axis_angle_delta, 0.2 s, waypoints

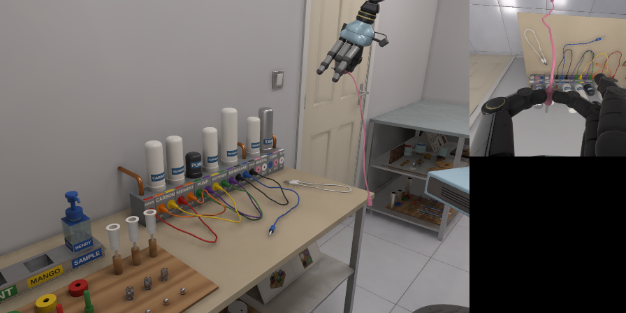R 428 423 1284, 24 19 -95, -49 87 5, 7, tips 0 -14 157, 30 95 176, 0 17 159, -30 102 174. Base. Camera -698 1157 1415, 91 -27 -33, -29 -96 0

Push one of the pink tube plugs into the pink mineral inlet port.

position: -0.6 2.2 3.3; rotation: -0.31 0.14 -0.94 0.4; gripper: 0.0; thumb: 0.0 2.2 -1.6; index: 0.0 0.0 0.0; middle: 0.0 -3.4 -2.4; ring: 0.0 0.6 -0.4
base: 0.0 0.0 0.0
